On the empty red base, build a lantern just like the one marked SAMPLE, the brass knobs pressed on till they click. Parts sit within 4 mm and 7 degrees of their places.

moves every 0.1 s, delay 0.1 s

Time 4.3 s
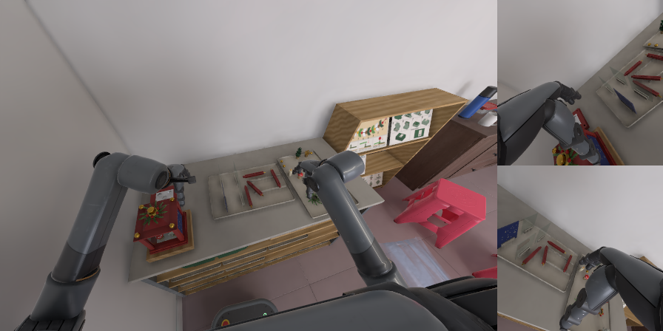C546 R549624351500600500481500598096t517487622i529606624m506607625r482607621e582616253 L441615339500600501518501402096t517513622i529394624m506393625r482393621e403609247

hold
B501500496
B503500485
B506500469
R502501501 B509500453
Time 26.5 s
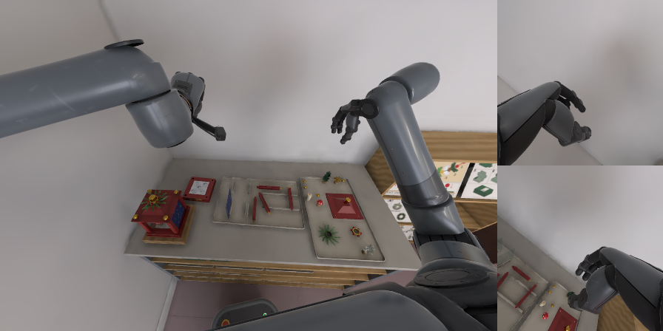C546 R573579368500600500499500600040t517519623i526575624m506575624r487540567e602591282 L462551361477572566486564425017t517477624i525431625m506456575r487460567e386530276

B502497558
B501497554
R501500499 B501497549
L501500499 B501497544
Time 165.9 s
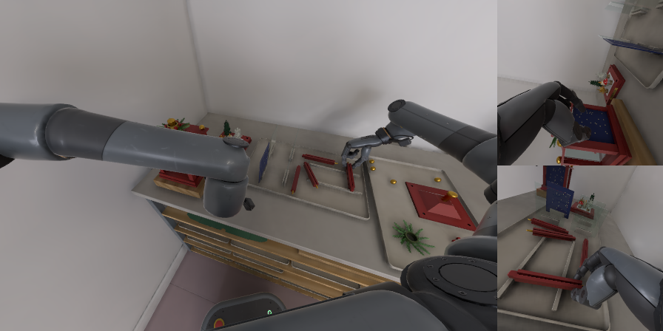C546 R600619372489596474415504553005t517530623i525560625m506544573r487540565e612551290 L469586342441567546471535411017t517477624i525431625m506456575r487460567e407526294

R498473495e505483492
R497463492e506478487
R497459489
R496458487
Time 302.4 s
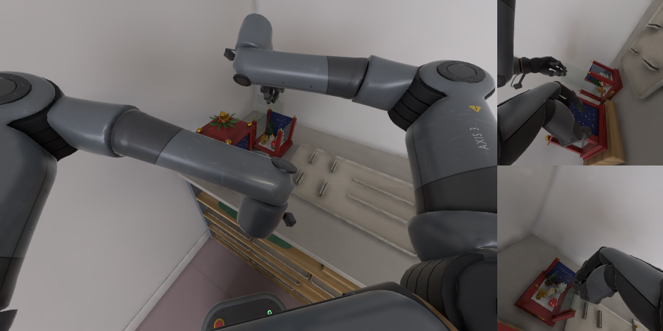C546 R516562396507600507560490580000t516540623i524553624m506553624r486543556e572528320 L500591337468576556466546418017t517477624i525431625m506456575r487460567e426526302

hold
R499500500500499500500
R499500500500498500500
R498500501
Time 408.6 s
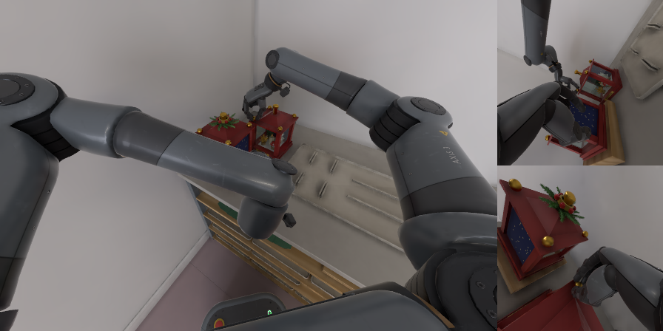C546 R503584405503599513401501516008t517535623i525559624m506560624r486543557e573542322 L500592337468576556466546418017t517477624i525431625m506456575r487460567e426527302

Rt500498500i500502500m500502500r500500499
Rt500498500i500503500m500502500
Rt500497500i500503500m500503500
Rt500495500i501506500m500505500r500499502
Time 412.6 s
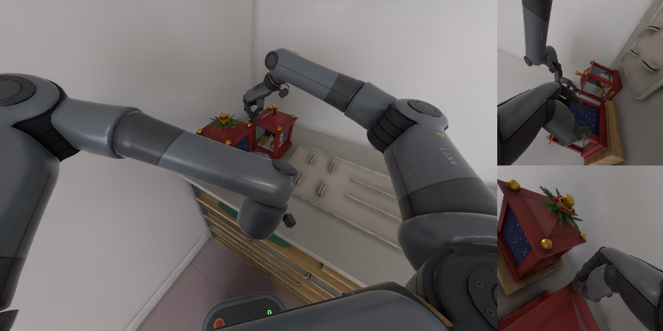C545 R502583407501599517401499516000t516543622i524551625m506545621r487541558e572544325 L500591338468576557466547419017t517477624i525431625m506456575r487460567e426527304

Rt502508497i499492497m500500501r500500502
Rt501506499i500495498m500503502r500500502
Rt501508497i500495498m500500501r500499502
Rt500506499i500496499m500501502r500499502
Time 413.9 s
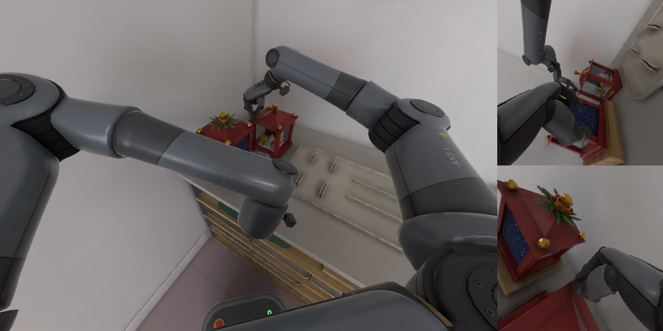C546 R502582406501599516401499516000t517540623i524550625m506545622r487541564e573543322 L500591337468576556466546418017t517477624i525431625m506456575r487460567e426527302

R502496498t500504499i500499499m500505501
R501491499t501507498i500496498m500500501 L499500500
R500491500t500504499i500499499m500503501r500500501
R500496500499500500500t501505499i500499499 L500500499
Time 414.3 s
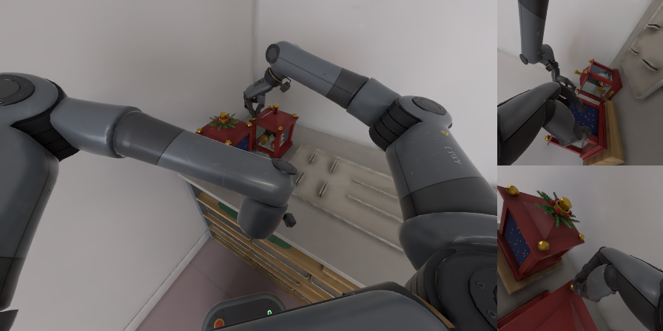C546 R503580405503599514401501516000t517540623i524550625m506546623r487540564e572542322 L500592337468576556466546418017t517477624i525431625m506456575r487460567e426527302

Rt500504499
R500500500t501505498i500499499
hold
Rt501507498i500498499m500501500
Rt501510497i500497498m500499499
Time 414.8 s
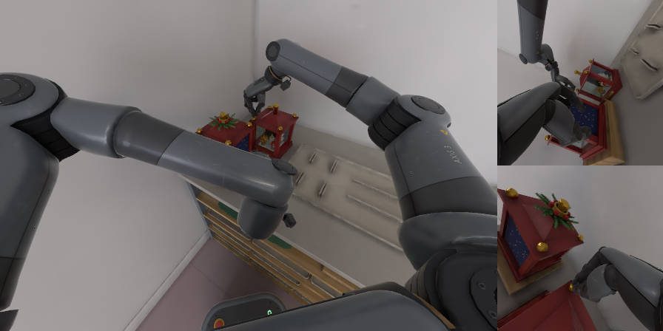C546 R503580405503599513401501516000t517540623i524550625m506548623r487541564e572542322 L500592337468576556466546418017t517477624i525431625m506456575r487460567e426527302

Rt500504499i500500499m500502501r500500497
Rt500502499i500501499m500503501
Rt500501499i500502500r500500498
Ri500502500m500502501r500500501
R501500499t500503499i500501500r500500501
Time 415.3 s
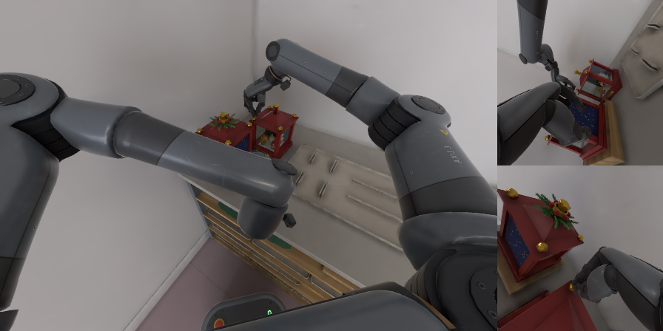C546 R503580405503599513401501516000t516539623i524550625m506550623r487541562e572542322 L500592337468576556466546418017t517477624i525431625m506456575r487460567e426527302

Rm500499500
Rr500501499
hold
Ri500502500
R501498499i500502500r500500499
R506490496i500502500
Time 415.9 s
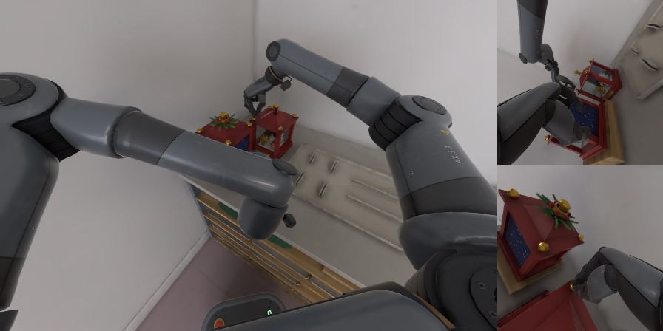C546 R503580405503599513401501516000t515539623i524549624m506550624r487541562e572542322 L500592337468576556466546418017t517477624i525431625m506456575r487460567e426527302

R514482491500501500500i500502500e517490492
R527484482500502500500i500502500e531491487
R538492475499503500500i500502500e543494477
R543499472498504501500i500502500e546495471
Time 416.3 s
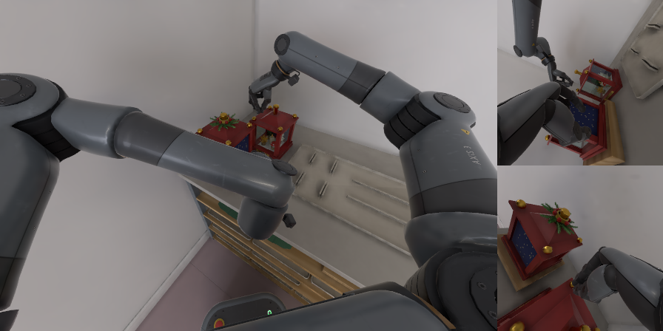C546 R509575400503599513402501518000t515539623i524549624m506550624r487541561e580539319 L500592337468576556466546418017t517477624i525431625m506456575r487460567e427527302

R544503471498504501500i500502500
R542506472498504500500i500502500
R542509473498504500500i500502500
R543512476498504500500i500502500
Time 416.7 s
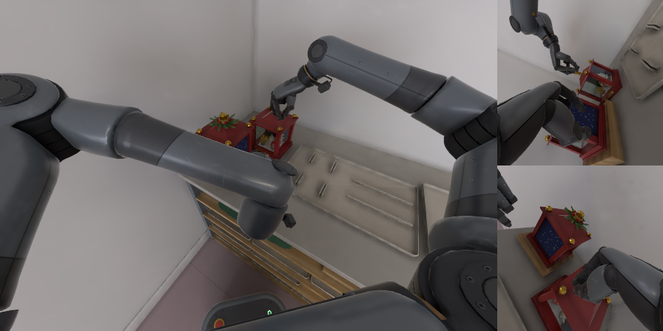C546 R528575388503599512403500524000t515539623i524549624m506550624r487541561e598537306 L500592337468576556466546418017t517477624i525431625m506456575r487460567e426527302

R544516479498504500500i500502500
R544520481499504500500i500502500
R542523483499504500500
R541526485498503500500
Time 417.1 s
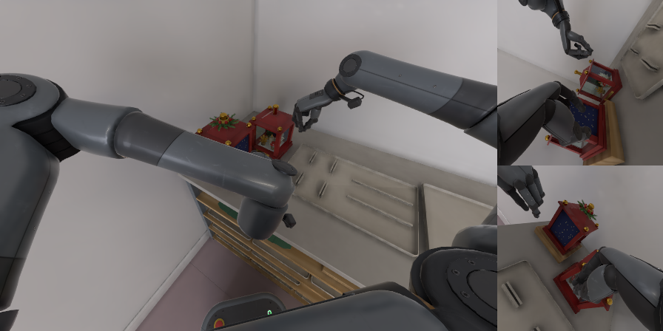C546 R547582379503599510405500530000t515539623i524549624m506550624r487541561e610535291 L500592337468576556466546418017t517477624i525431625m506456575r487460567e426527302

R541528488498503501500
R541529490499503501500i500503500
R541530490499503500500i500503500
R540530489499503500500t500503499i500503500
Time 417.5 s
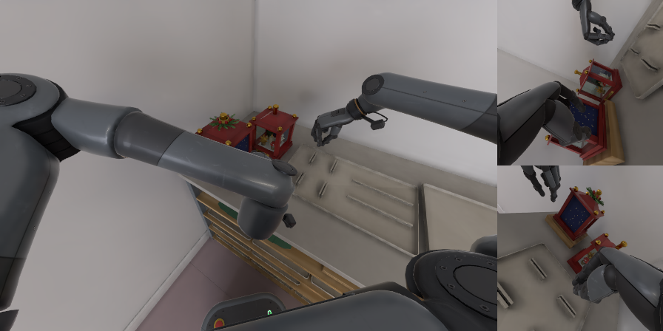C546 R565594373503600508406500535000t515539623i524549624m506550624r487541561e615533280 L500592337468576556466546418017t517477624i525431625m506456575r487460567e426527302

R538527490499503500500i500502500
R531522492499503500500i500502500
R521516494499502500500i500502500
R511508497i500502500
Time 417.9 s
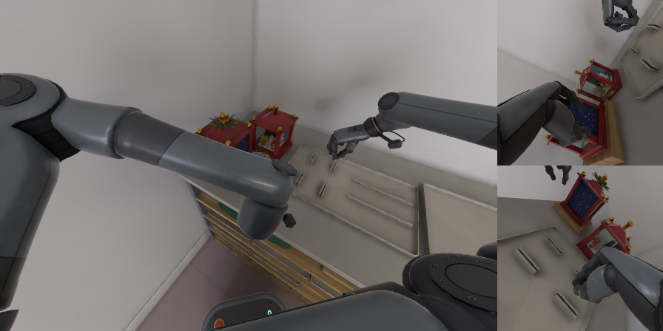C546 R581606369502600507408500539000t515539623i524550625m506550624r487541561e616532276 L500592337468576556466546418017t517477624i525431625m506456575r487460567e426527302

Ri500502500
Ri500502500
Ri500502500
hold
hold
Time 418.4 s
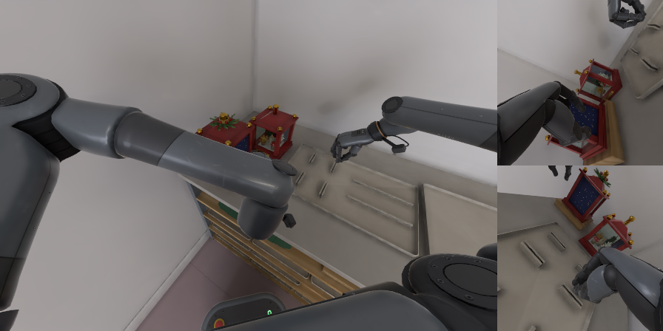C546 R584608368503600506408500539000t515539623i524550625m506550624r487541561e617532275 L500592337468576556466546418017t517477624i525431625m506456575r487460567e426527302

Ri500503500
Rt500495501i501512503m500499499
Rt499478503i503528504m500490483r500500501
Rt500467502i504542502m500489465r500499503
Rt501454497i504543498m500496457r500499505
Rt502465496i504536495m500502471
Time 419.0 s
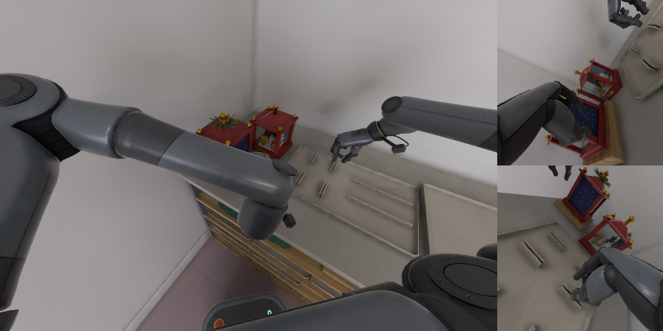C546 R584608368503600506408500539017t515522626i526571629m506540607r487541562e617532275 L500592337468576556466546418017t517477624i525431625m506456575r487460567e426527302

Rr500500503
Rt500491498m500502497
Rt500497499i500504498m500502497
Rm500502497
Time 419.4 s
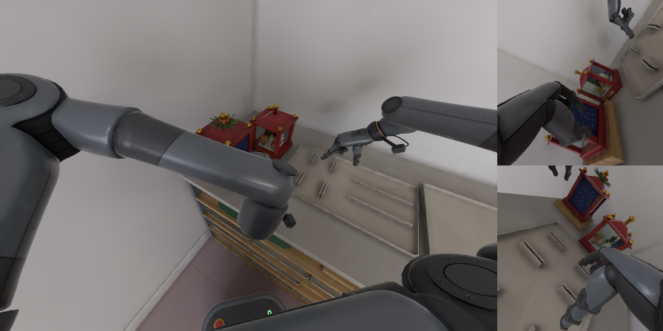C546 R584608368503600506408500539069t516488622i529604624m506542578r487540567e617532275 L500592337468576556466546418017t517477624i525431625m506456575r487460567e426527302

L499500500
R501500499t500501500 B500500498
R502500498500501500500t501501500 L498500500 B500500496
R504500497 L498500500500499500500 B500500493
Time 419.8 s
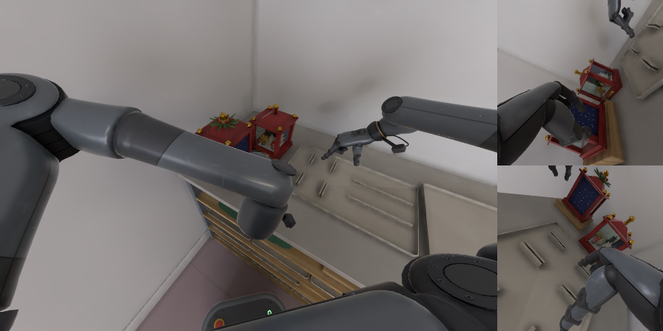C546 R584608368503600506408500539070t516486621i529602625m506544575r487540567e617532275 L500592337468576556466546418017t517477624i525431625m506456575r487460567e426527302

R506500497500501500500 L497500500 B500500490
R506500496500501500500 L496500500500499500500 B500500487
R506500496500502500500 L494500500500498500500 B500500485
R505500497 L492500499500498500500 B500500484
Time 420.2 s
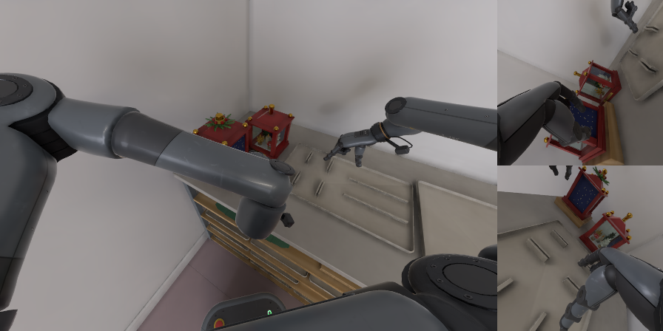C546 R586608367503600506409500541069t517487621i529602625m506544575r487540567e617531274 L498592337468576556467546418017t517477624i525431625m506456575r487460567e425527301

R504500497 L489500499500498500500 B500500483
R503500497 L487500499500497500500 B500500481
R503500498500501500500 L486499500500496500500 B500500479
R504500498 L486500499500496500500 B500500478
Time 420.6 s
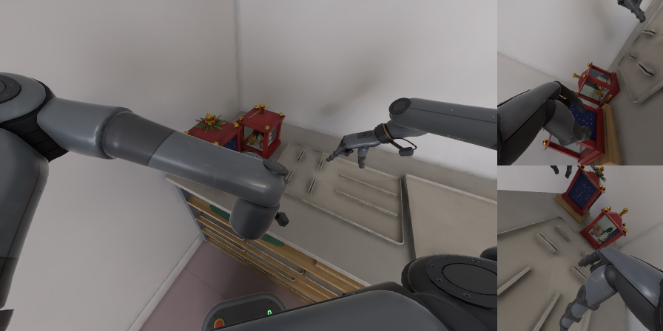C546 R588608365503600506409500542069t517487621i529602625m506544575r487540567e617530272 L494592337466576555470546417017t517477624i525431625m506456575r487460567e423526301

R504500498 L485500499500496500500 B500500477
R503499498 L484500498500496500500 B500500477
L483500498500496500500 B500500477
R500500499 L482500498500495501500 B500500477
